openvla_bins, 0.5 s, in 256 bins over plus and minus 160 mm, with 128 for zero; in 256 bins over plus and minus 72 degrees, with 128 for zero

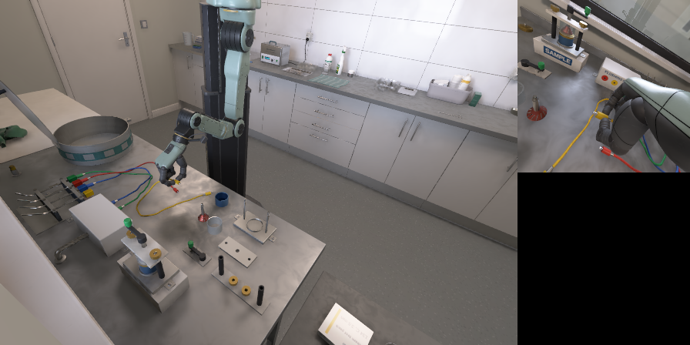R -330 43 998, 3 86 51, -70 38 -61, 0, tips 21 44 127, 25 68 130, 8 54 76, -13 52 67. Base. Camera 745, 7 -80 -59

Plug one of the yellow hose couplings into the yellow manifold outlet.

95 144 104 115 169 159 0 129 128 129 128 128 128 128 128 128 128 128 128 128 128 128
